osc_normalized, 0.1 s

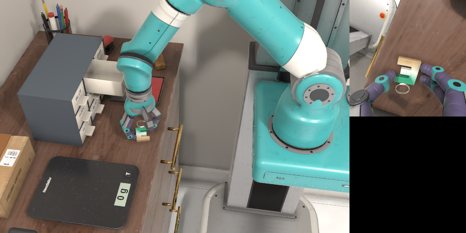R 57 -380 21, -2 -1 -100, 52 -86 0, 35, tips 0 -25 123, 10 25 124, -10 24 123. Camera 734 -193 792, -69 -10 -72, -15 99 0

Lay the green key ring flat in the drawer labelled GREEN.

[0.003, -0.001, -0.022, 0.009, -0.017, -0.003, 0.34, 0.000, 0.000, 0.000, 0.000, 0.000, 0.000, 0.000, 0.000, 0.000]
